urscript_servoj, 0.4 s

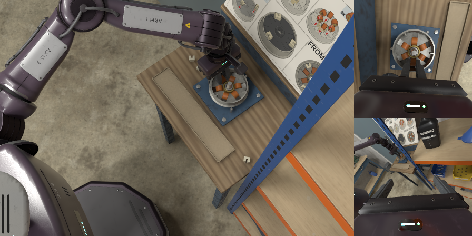R joints 83 128 -69 121 -50 56 -88, 348 -391 316, 52 69 -51, 54 -72 -43, 110. L joints 103 27 -126 68 -55 29 -125, 615 192 59, 3 -20 -98, -99 -16 0, 14. Torso joints 726. Base. Camera 332 -192 1291, 9 26 -96, 89 -46 -4
servoj([1.4444, 2.2309, -1.2107, 2.1144, -0.8674, 0.9816, -1.5385]) # right
rq_move(0) # right
servoj([1.7917, 0.4787, -2.2022, 1.1784, -0.9595, 0.5024, -2.1841]) # left
rq_move(223) # left
set_torso([0.726])
set_base([0.000, 0.000, 0.0000])

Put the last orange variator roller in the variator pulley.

servoj([1.4441, 2.2300, -1.2108, 2.1140, -0.8673, 0.9812, -1.5385]) # right
servoj([1.7889, 0.4745, -2.2035, 1.1706, -0.9591, 0.5063, -2.1860]) # left
rq_move(188) # left
